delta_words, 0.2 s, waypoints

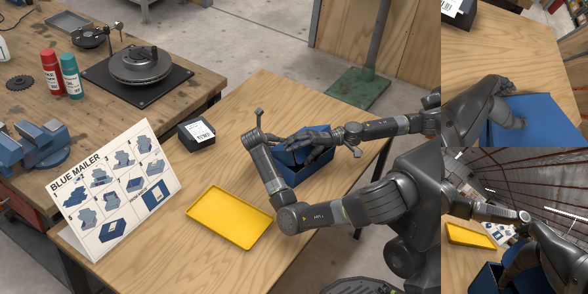R 278 1155 1210, -74 64 -20, -62 -77 -16, 96, tips 14 -18 119, 21 106 124, 4 106 125, -12 107 122, -28 103 103. L 231 1191 1328, 85 42 31, 51 -58 -63, 69, tips 17 -5 125, 21 -89 126, 4 -89 125, -12 -90 121, -28 -91 108. Base. Camera 2093, 0 68 74, 100 0 0

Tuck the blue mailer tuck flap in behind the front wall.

R left 1 up 4 away 2 ccw 1t494502500m500500500r500499500l500501499 L right 4 down 5 near 3 tipaway 1 cw 1 tipleft 3 close 2t492497500i500501500m500500500r500501500l501501501 B500500500
